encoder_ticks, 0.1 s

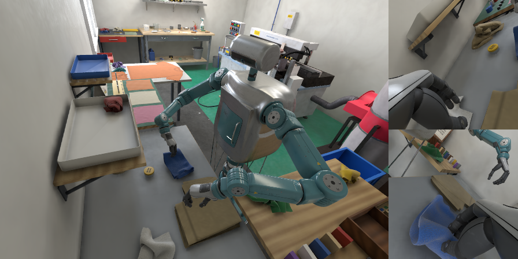R joints 46 36 -60 87 97 -60 -69, 423 -94 56, -2 20 -98, -10 97 20, 6, tips 15 34 124, 22 55 126, 4 56 125. L joints 28 76 -28 114 78 -49 -2, 460 339 203, 8 -5 -100, -85 52 -9, 26, tips 15 -26 124, 21 -68 126, 4 -67 125. Torso joints 357. Base. Camera 666 693 860, -35 -73 -59, -92 38 7
2570,2462,1365,3034,3155,1368,1262,6,15,34,124,22,55,126,4,56,125,2370,2914,1729,3346,2933,1487,2029,26,15,-26,124,21,-68,126,4,-67,125,357,0,0,2048

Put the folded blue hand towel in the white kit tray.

2585,2474,1367,3090,3135,1374,1337,1,19,67,109,19,33,115,5,47,120,2370,2914,1729,3347,2932,1487,2030,27,15,-26,124,21,-68,126,4,-68,125,357,0,0,2048
